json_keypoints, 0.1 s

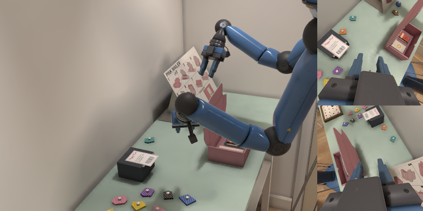R 631 -23 304, -1 64 -77, 100 0 -1, 39. L 498 338 244, 41 -50 -76, -77 -64 1, 38. Base. Camera -220 1327 964, 58 -68 -45, -78 -62 -6
{"right": {"points": [631.8, -99.6, 395.9, 601.5, -22.8, 303.9, 660.8, -22.9, 303.5]}, "left": {"points": [449.1, 397.5, 335.5, 475.7, 318.8, 244.1, 520.4, 356.4, 243.5]}, "base": [0.0, 0.0, 0.000]}

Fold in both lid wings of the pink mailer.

{"right": {"points": [625.6, -105.4, 399.0, 596.0, -27.9, 307.3, 655.2, -28.1, 307.2]}, "left": {"points": [443.2, 392.2, 340.1, 470.4, 314.2, 248.4, 515.1, 351.7, 248.3]}, "base": [-36.9, -23.5, -0.056]}
